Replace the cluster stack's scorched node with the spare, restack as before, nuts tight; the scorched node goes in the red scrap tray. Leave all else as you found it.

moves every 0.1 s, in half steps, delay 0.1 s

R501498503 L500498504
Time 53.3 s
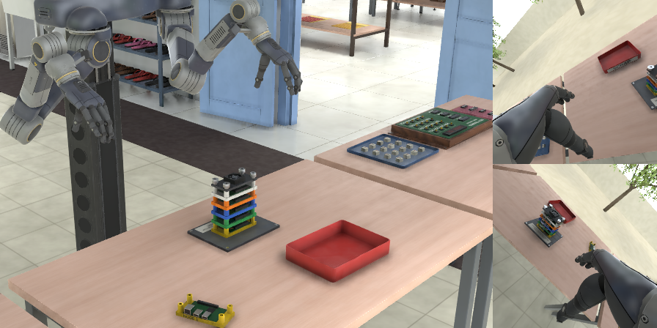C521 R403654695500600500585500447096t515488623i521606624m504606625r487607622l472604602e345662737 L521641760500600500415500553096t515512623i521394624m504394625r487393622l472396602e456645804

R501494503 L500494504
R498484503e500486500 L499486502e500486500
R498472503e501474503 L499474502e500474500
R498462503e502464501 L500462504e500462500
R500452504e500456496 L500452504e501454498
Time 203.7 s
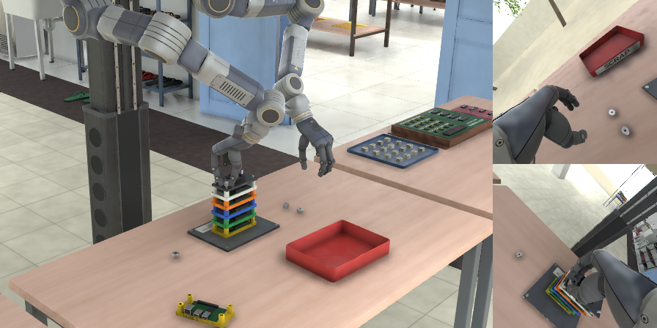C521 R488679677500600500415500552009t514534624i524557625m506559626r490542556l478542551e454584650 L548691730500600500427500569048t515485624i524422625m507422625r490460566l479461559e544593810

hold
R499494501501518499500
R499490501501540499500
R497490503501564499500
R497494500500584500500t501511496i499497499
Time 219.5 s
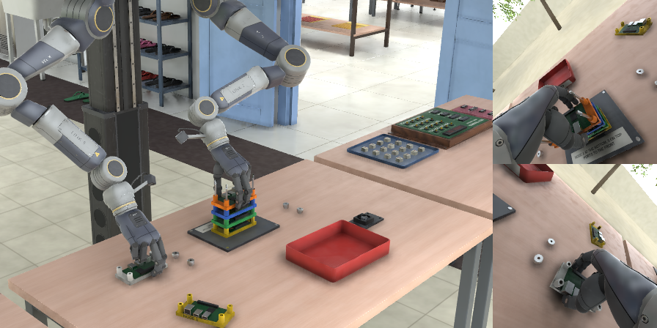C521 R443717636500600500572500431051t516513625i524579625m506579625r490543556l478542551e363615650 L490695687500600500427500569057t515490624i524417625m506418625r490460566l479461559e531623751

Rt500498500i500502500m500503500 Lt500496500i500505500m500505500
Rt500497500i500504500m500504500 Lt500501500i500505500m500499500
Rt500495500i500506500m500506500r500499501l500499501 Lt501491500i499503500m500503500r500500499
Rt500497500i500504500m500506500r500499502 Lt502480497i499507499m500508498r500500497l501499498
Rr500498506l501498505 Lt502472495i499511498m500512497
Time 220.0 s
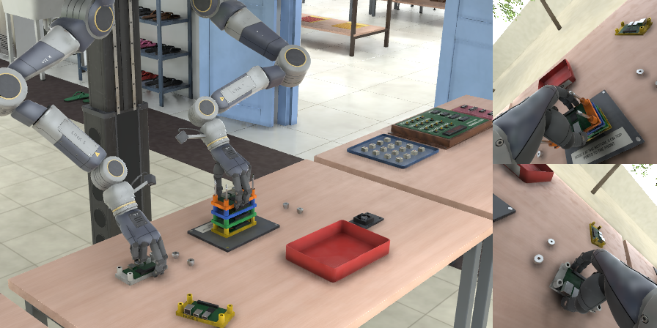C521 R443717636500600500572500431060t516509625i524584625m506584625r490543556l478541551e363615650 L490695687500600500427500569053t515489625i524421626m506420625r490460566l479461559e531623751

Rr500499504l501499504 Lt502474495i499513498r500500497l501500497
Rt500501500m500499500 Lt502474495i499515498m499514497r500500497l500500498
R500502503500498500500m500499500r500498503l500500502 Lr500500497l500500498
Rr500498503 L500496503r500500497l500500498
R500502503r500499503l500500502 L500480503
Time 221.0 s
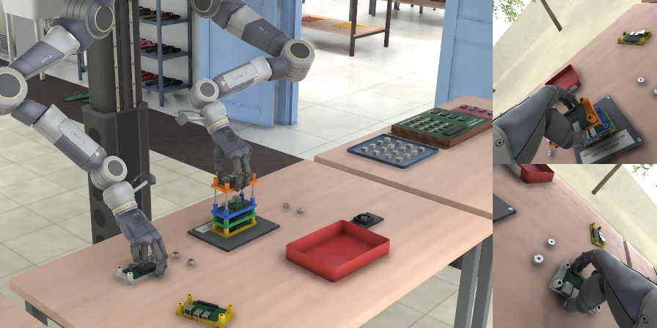C521 R443716636500600500573500431063t515508625i524586625m506586625r490540565l479539559e363614650 L491682687500600500427500569050t515486624i524421625m506421625r490459557l479459553e534619751

R506438509 L504438510e516476502
R515428521 L512450519r500499499e520480514
R531430537 L531468534e528480537
R547434552 L546486550e536480563
R556434560 L560496564e540476587
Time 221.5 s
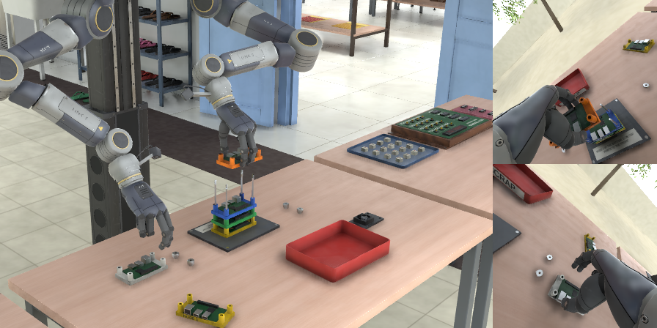C521 R448699642500600500573500431062t515508625i524586625m506586625r490540566l479539559e364604644 L495668692500600500427500569050t515486624i524421625m506421625r490458556l478459551e539613754

R558434566 L568500573e540468607
R558434566 L571504579e531460615
R557434564 L568510579e522456621
R557434564 L565524573e510460616
R560438564 L564538569e497466606
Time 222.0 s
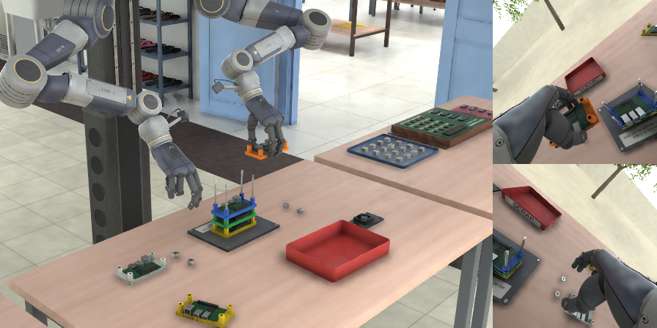C521 R464680659500600500573500431062t515508625i524586625m506586625r490540566l479539560e377605638 L514670711500600500427500569050t515486624i524421625m506421625r490458556l478459551e548604782

R564446569 L559554563e489478589
R567458572 L554566559e483490572
R570474574 L550572554e482498559
R571486576 L550572554
R567494574 L547572554
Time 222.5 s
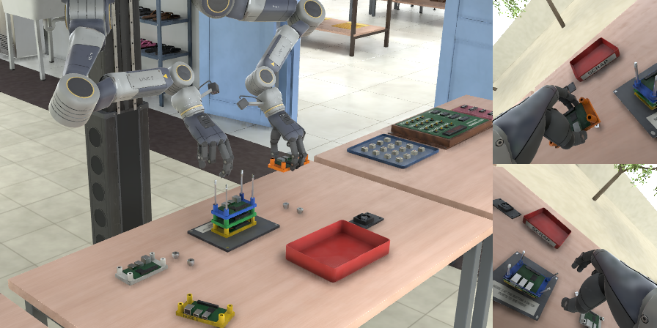C521 R482669678500600500573500432062t515508625i524586625m506586625r490540566l479539560e406616638 L530687728500600500427500569050t515486624i524421625m506421625r490458556l478459551e544599806

R558502569e597528540 L546572553500500500500e461528557
R546516553e572518534 L546572550e451544562
R531530537e542516529 L543570547t501473495r500499500e451546550
R515552519e514518520 L531564534
R503572506e496522515 L517558520
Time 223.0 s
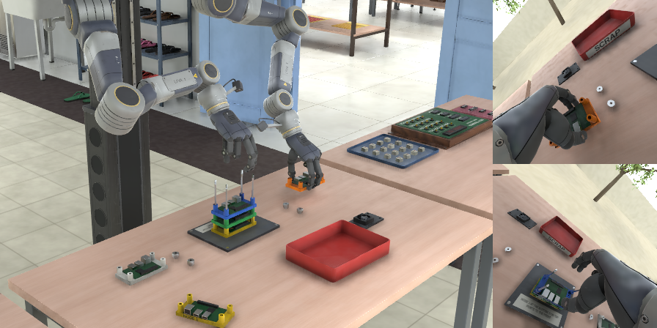C521 R496674693500600500573500431062t515508625i524586625m506586625r490540566l479539560e428623648 L543708742500600500427500569050t515486624i524421625m506421625r490457556l478459551e534607821

R499580499e488524514 L504546507
R499582499e490522515 L500530503
R497578500e493522515 L499514501
R496570501e496520515
R497552500e497514511
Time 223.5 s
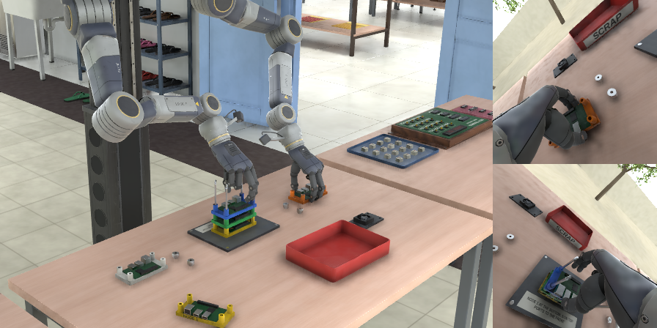C521 R496696693500600500573500432062t515508625i524586625m506586625r490540566l479539560e426629652 L544717743500600500427500569050t514487624i524422625m506421625r490457556l478459551e529615822

R500534500
R499516499
R497504500
hold
hold
L497498500
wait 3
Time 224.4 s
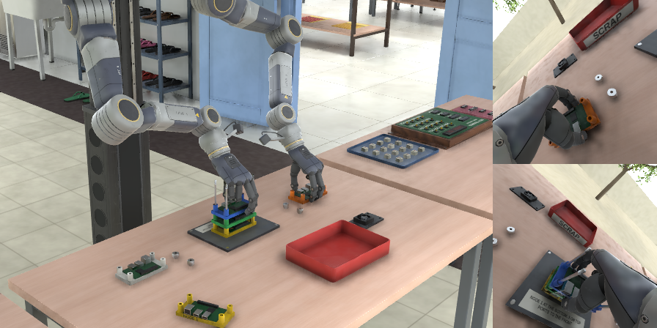C521 R496702693500600500573500432062t515508625i524586625m506586625r490540566l479539560e426632654 L544717743500600500427500569050t514487624i524422625m506421625r490457556l478459551e529615821

Rt500504500i500495500m500495500 Lt502483498i499508499m500508498
Lt500497500i500501500m500501500
Rt500504500i500495500m500495500 Lt500501500i500499500m500499500
Rt500504500i500495500m500495500 Lt500502500i500497500m500497500
Rt500499500i500495500m500499500 Lt500503500i500496500m500496500
Rt501505500i500498500m500498500 Lt500505500i500494500m500494500r500501501l500501501
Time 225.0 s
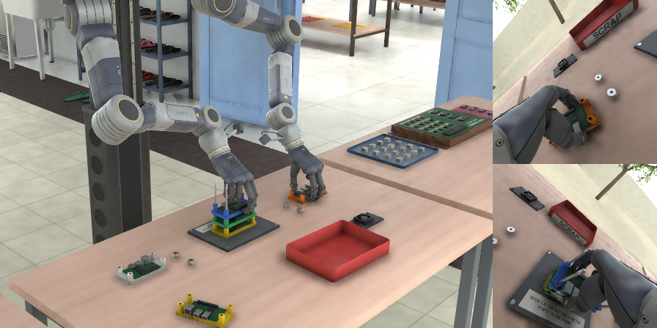C521 R496702693500600500573500432054t515511625i524580625m506580625r490540566l479539560e426632654 L544717743500600500427500569055t514489625i524420625m506419625r490457556l478459551e529615821

Rt501516498i499495499m500494498r500500498l500500498 Lt501503500i500496500m500494500r500500503l501502503
Rt502526495i499490498m500489497r500500497 Lt501501500m500497500r500500504l501502505
Rt502526495i499488498m500489497r500500497l501500497 Lr500501503
Rt502527495i499485498m500486497r500500497 L499500501t500499500r500503504
Rt501526495r500500497l501501498 Lm500501500r500502504l500500502
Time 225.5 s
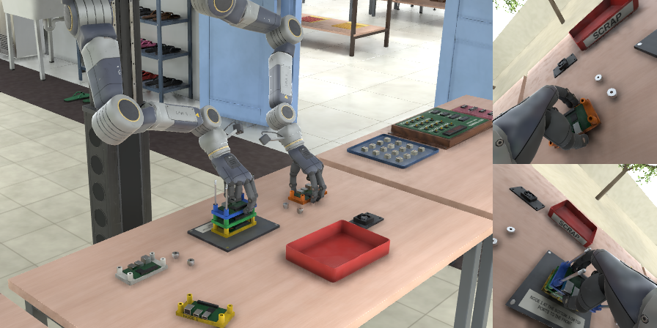C521 R496702693500600500573500432051t515514624i524579625m506579625r490540563l479540557e426632654 L544717743500600500427500569064t515493625i524415625m506413625r490458560l479461556e529615821

R497496500m499486497r500500497l501501498 L497502500r500501505
R497480500r500500497l500500498 Lr500500502l500500502
R497460500i499486498l500500498 L497500500r500500502
R499442501r500501497l500500498 L497498500m500501501l500500502
R497430500e509480486 L497492500t501499500
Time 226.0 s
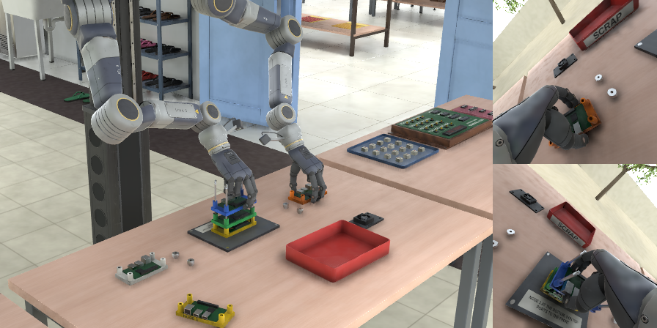C521 R496698693500600500573500432050t515513624i524579625m506579625r490540559l479540554e426631653 L544717743500600500427500569063t515492625i524415625m506414625r490460565l478461558e529615821

R497424500l500501498e512476483 L497476500m500501500
R497426500e513478487 L496458499
R497428500r500501499e511480489 L490440493
R497430497e510480490 L483430486
R494440489e502480487 L468430470
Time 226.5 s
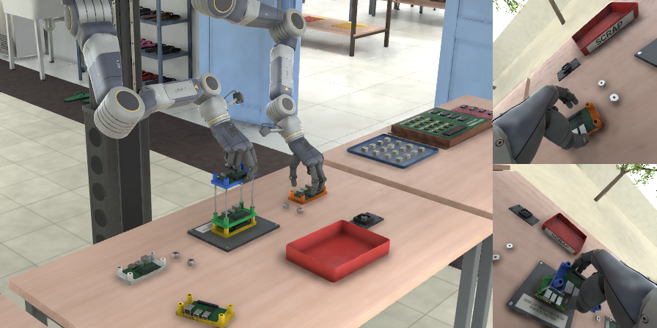C521 R496680693500600500573500432050t515513624i524579625m506579625r490541557l478541551e428625649 L544710743500600500427500569062t515492625i524415625m506415625r490460566l478461560e532608822

R489456474r499501499e488480481 L454434453
R484476449e462480473 L444436443
R480490428e438478465 L440434438
R476496412e423474464 L437434438
R473498403e414470466 L439436440
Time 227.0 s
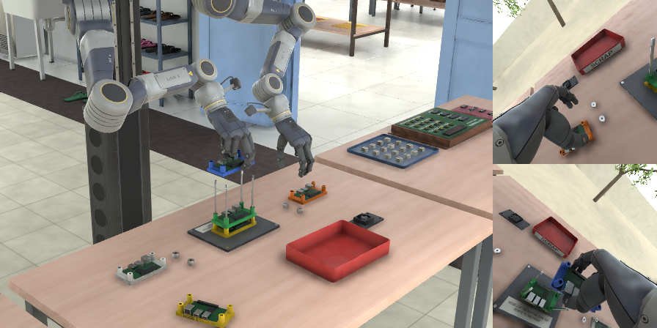C521 R494669682500600500573500432050t515513624i524579625m506579625r490542556l478541551e420620643 L532690730500600500427500569062t515492625i524415625m506415625r490460566l478461560e539604814

R472506402500502500500e414470475 L440436441
R474516402e420474483 L439436440
R476536409e429484493 L437444435
R478556421e442496501 L434456433
R481572432e457508508 L430470428e492540382
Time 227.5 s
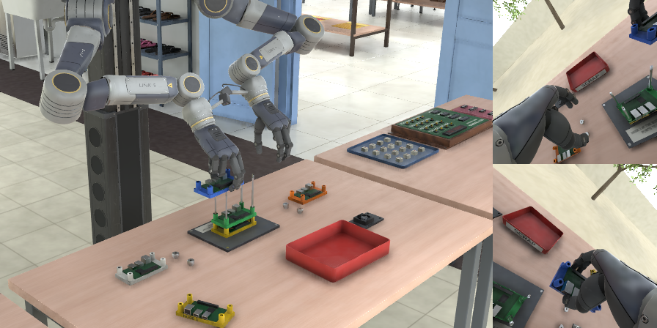C521 R487673656500600500572500431050t515513624i524579625m506579625r490542556l478541551e398613637 L515673713500600500427500569062t515492625i524415625m506415625r490460566l478461560e544611793

R484582443e473518512 L429482427e479538378
R484586449e483522514 L429492430e469534385
R485586450e491524514 L433500434e463528399
R487586452e497526514 L444510445e466520422
R488584456e504528516 L460524461
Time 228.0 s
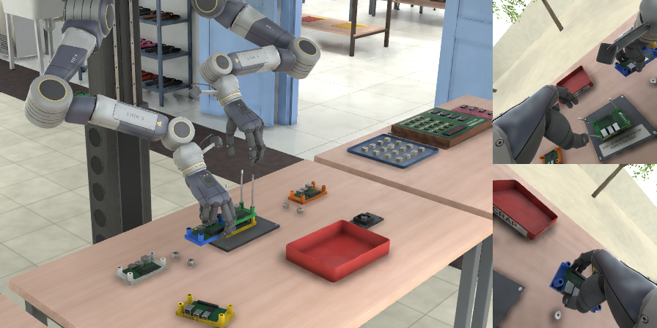C521 R483693641500600500572500431050t515513624i524579625m506579625r490542556l478541551e391617640 L498668695500600501427500569062t515492625i524415625m506415625r490460566l478461560e537621762

R492574469e508530517 L476544478
R496562484e513528516 L489564491
R499546496e511524514 L497574500
R500530500e508518511 L500580503
R500514503e506510506 L500582503
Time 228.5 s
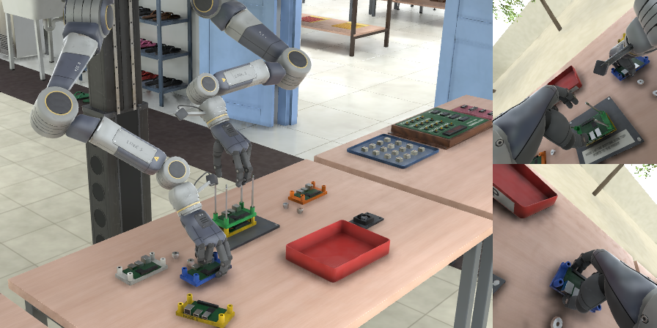C521 R481715631500600500572500431050t515513624i524579625m506579625r490542556l478541551e393625644 L490682687500600501427500569062t515492625i524415625m506415625r490460566l478461560e531627756

Re504502501 L500580503
L499574501
L499568501
L500552503
L500532503
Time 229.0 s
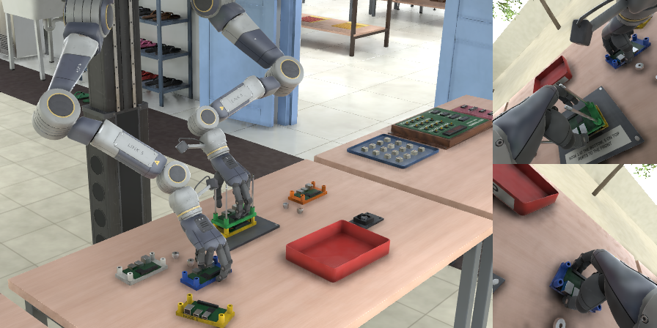C521 R481717631500600500572500431050t515513624i524578625m506579625r490542556l478541551e393626645 L490704687500600500427500569062t515492625i524415625m506415625r490460566l478461560e526633758

L500514503
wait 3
R499498501
hold
Rt503527495r500501500
R500498503
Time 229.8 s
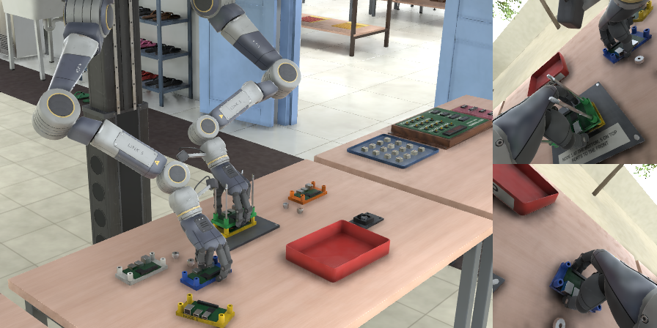C521 R481717631500600500572500431050t515513624i524578625m506579625r490543556l478541551e393626645 L490708687500600500427500569062t515492625i524415625m506415625r490460566l478461560e525634758

R500500503t501517498i499492499m500492498 L499500501t500495500i500505500m500505500
Rt500503500i500499500m500499500r500499500
R500502503500498500500t500499500i500501500m500501500 Li500505500m500505500
Rt500498500i500502500m500503500 Lt500501500i500505500m500501500
R497500503500500500500t500497500i500503500m500504500 Li499500500
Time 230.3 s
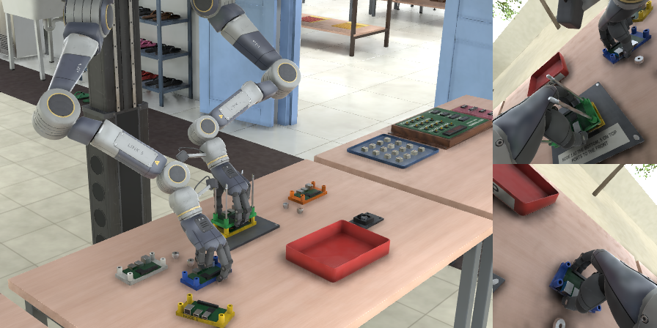C521 R481717631500600500573500431054t515511625i524580625m506580625r490542556l478541551e393626645 L490708687500600500427500569054t515488625i524419626m506419625r490460566l478461560e525634758

R497498503t500495500i500506500m500506500r500500501l500499501 Lt500491499i499503499m500504499r500500499l501500499
R499488501m500506500r500498503l501498503 Lt501481498i499508499m500509498r500500497l501500497
R500470503t500498500i500502500m500505500r500499506l501498505 Lt501473495i499513498m500513497
R497448503m500501500r500499504 Lr500500497l501500497
R491424503t500501500m500499500e481458477 Lt501474495i499515498m500514497r500500497
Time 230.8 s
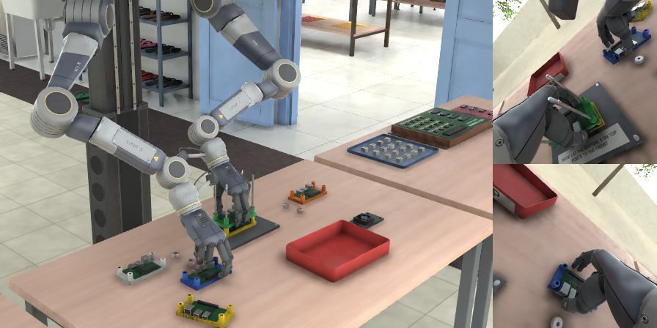C521 R481712631500600500573500431065t515507625i524586625m506587625r490541561l479539555e392624644 L490709687500600500427500569051t515486624i523421625m506421625r490460564l479461557e525634758

R482408507r500500502l500500502e472446474 Lr500500497l501499498
R470404512e461442477 Lt502474495r500500497l500500498
R462404515500500500500r500500502l500500502e455440482 L500490503
R459404515r500500502e455438488 L500470503i499514498r500499497l500500498
R462410515r500500502l501500502e459440492 L500450503
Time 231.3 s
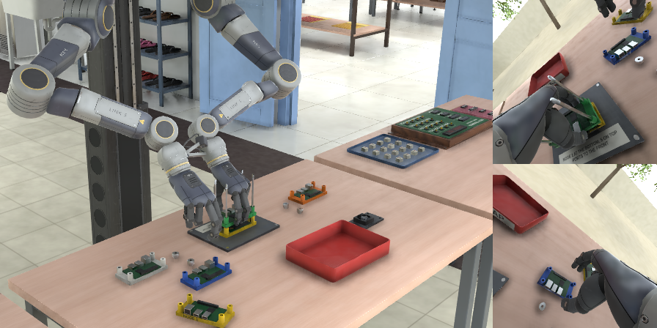C521 R474687633501600500572499431063t515507625i524585625m506586625r490540563l478539558e382611639 L490707687500600500427500569050t515486624i524421625m507421625r490460559l479461554e525634758

R467424512r500500502e468446495 L500434503
R474440511e475454497 L500424503r499499498l500499499
R483456508 L500422503
R490472507 L500422503
R496488504 L499422501r500498499l500499499e516476487
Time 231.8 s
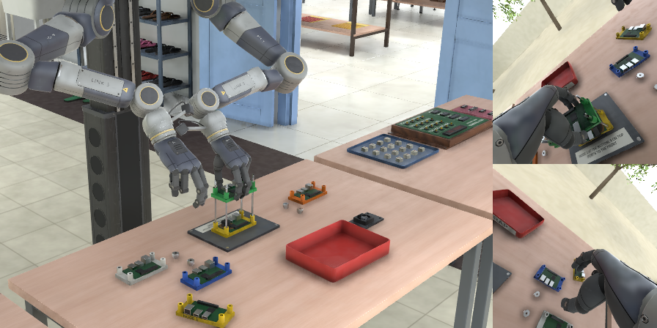C521 R467671636500600500573500431063t515508625i524585625m506586625r490540566l479539560e373597638 L490690687500600500427500569050t515486624i524421625m507421625r490459557l479460552e529630758

L501424501e516474485
L506428503e514478492
R500498503 L515440507e517480503
L535462513e525480523
L556480521e532480547
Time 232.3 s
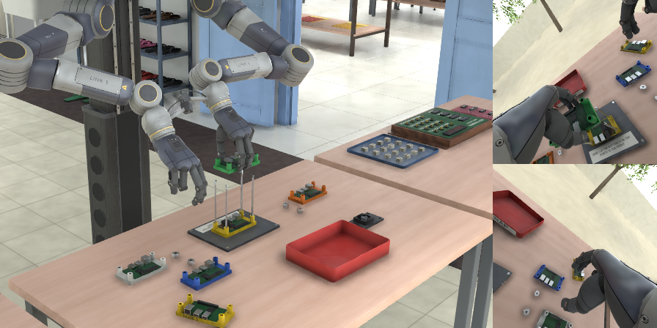C521 R466670636500600500573500431063t515508625i524585625m506586625r490540566l479539560e372596638 L493670687500600500427500569050t515487624i524421625m507421625r490457556l478459551e533624756

R500498503 L580490528e537478575
L599498532e537472592
L604504535e531468598
L603512534e521470591
L596530532e510478582
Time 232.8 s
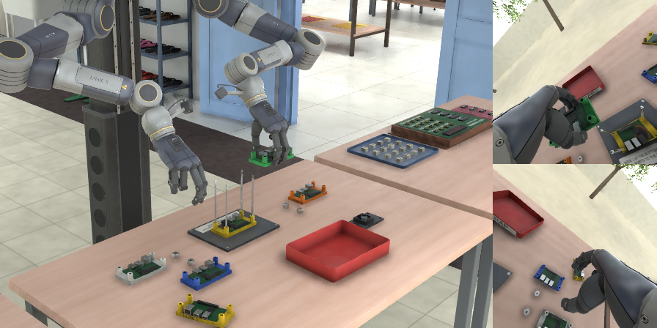C521 R466670636500600500573500431063t515508625i524585625m506586625r490540566l479539560e372596638 L517669695500600500427500569050t515487624i524421625m507421625r490457556l478459551e542617776

L586552528e499492568
L572572522e492504549
L561586519e487516532
L555590519e486520522
L554590518e486524514
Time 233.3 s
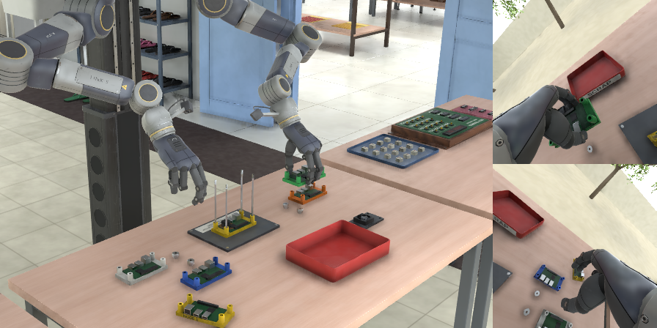C521 R466670636500600500573500431063t515508625i524585625m506586625r490540566l479539560e372596638 L539687701500600500427500569050t515487624i524421625m507421625r490457556l478459551e541616793

L554590518e484526507
L546588516t503473495m499513497e484526498
L532578513e483528491
L517566509e483528488
L506548503
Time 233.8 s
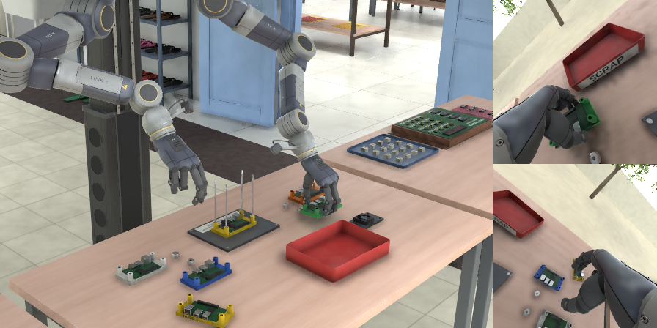C521 R466670636500600500573500431063t515508625i524585625m506586625r490540566l479539560e372596638 L551711705500600500427500569050t516487625i524421625m506421625r490457556l478459551e537623794

L500528500
L499510501
hold
hold
hold
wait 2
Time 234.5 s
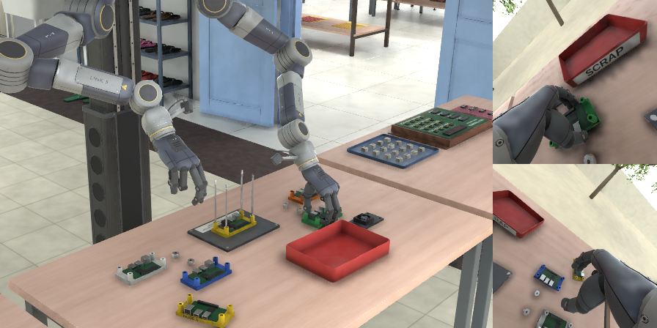C521 R466670636500600500573500431063t515508625i524585625m506586625r490540566l479539560e372596638 L551717705500600500427500569050t516487625i524422625m506422625r490457556l478459551e535627792

R500498503
hold
Lt501473494i499513498
R500500503
hold
Lt500483498i499508499m500508498
Lt500497500i500501500m500501500
Lt500501500i500499500m500499500
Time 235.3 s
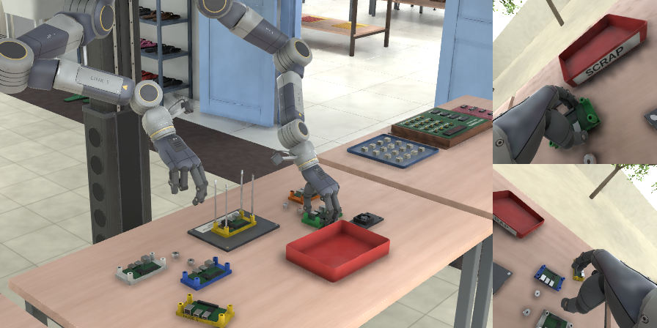C521 R466670636500600500573500431063t515508625i524585625m506586625r490540566l479539560e372597638 L551717705500600500427500569050t516487624i524421625m506421625r490457556l478459551e535627792

Lt500502500i500497500m500497500
Lt500503500i500496500m500496500
L500496500t500504500i500494500m500494500r500501501l500501501
L500488500t499504500i500495500m500494500r500501502l501502503
L499472501t499501500i500498500m500497500r500502506l501502505
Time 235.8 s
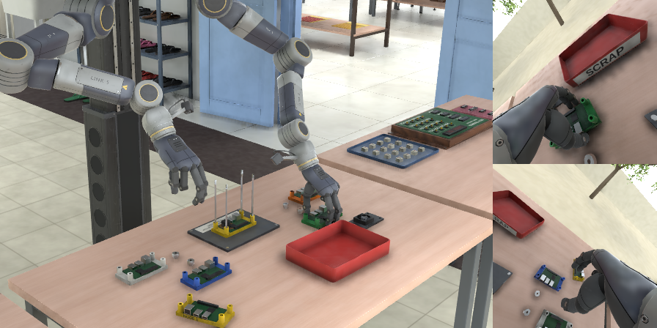C521 R466670636500600500573500431063t515508625i524585625m506586625r490540566l479539560e372597638 L551716705500600500427500569062t516492625i524415625m506416625r490458556l478459551e535627792

L496452501r500501504
L487432498e521466510
L476422495r500500502l500500502e523462506
L456422489e517472500
L442424484r500500502l500500502e511484492
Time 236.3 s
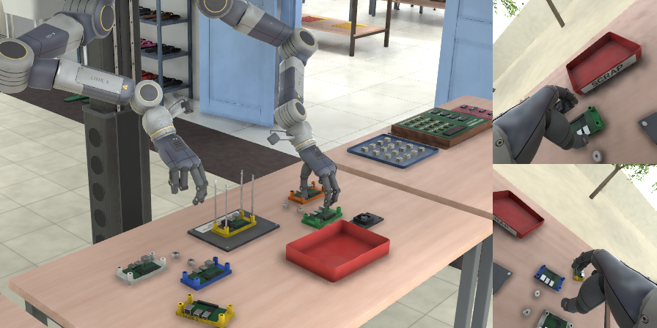C521 R466670636500600500573500431063t515508625i524585625m506586625r490540566l479539560e372596638 L548700704500600500427500569063t515493625i524414625m506414625r490459562l479461557e539620795

L434424481r500500502e512488483
L434422481r500500502l500500502e512490475
L431424481r500500502e510492468
L428428481e509494458
L424434479r500501501e505502445
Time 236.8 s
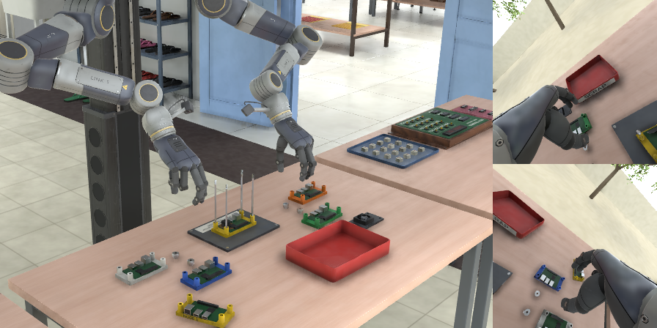C521 R466670636500600500573500431063t515508625i524585625m506586625r490540566l479539560e372596638 L529679699500600500427500569063t515493625i524414625m506414625r490459565l478461559e542617790

L418446476l501500500e500510434
L410464473e491516419
L404478473e481522412
L404490473e471526413
L413500476e466524422
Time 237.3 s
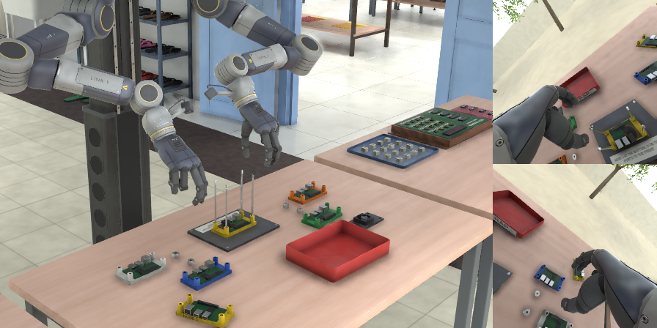C521 R466670636500600500573500431063t515508625i524585625m506586625r490540566l479539560e373597638 L506668691500600500427500569063t515493625i524414625m506414625r490460566l479461559e540620771

L428512481e467522437
L448526487e472520460
L469544494e479520484
L486562500e486520503
L496572501e489520511
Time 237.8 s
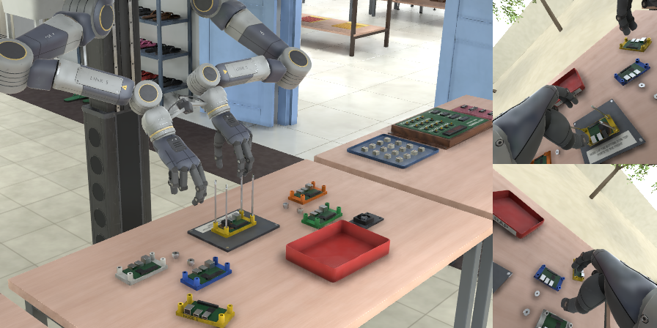C521 R466670636500600500573500431063t515508625i524585625m506586625r490540566l479539560e372596638 L491674687500600500427500569063t515493625i524414625m506414625r490460566l479461559e532626756

L499578501e488520514
L500580503e487520513
L500580503e486520508
L500578503e484520507
L499576501e482520504
